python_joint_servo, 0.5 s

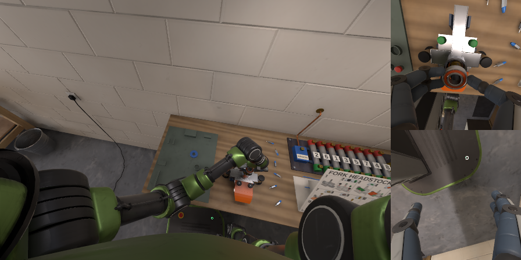R joints 21 -15 32 -3 -51 -1, 32 -207 538, 8 -3 -100, 95 -29 9, 126, tips 0 -75 146, 12 74 147, -12 74 147. L joints -55 19 87 27 -76 138, 358 -254 969, 0 0 -100, -12 -99 0, 35, tips 0 26 129, 12 -26 130, -12 -25 130. Torso joints 735. Base. Camera 100 5 1727, 53 4 -84, 8 -100 0
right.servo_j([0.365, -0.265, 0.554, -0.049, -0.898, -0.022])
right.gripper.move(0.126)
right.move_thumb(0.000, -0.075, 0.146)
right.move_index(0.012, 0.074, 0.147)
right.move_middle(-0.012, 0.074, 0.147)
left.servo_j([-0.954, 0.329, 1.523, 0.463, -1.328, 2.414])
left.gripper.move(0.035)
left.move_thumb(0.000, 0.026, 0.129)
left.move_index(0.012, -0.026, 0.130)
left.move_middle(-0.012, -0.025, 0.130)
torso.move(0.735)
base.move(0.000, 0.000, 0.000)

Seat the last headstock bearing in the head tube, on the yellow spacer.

right.servo_j([0.362, -0.266, 0.557, -0.047, -0.899, -0.022])
left.servo_j([-0.952, 0.330, 1.561, 0.460, -1.364, 2.431])
left.gripper.move(0.044)
left.move_thumb(0.000, 0.031, 0.129)
left.move_index(0.012, -0.030, 0.130)
left.move_middle(-0.012, -0.030, 0.131)
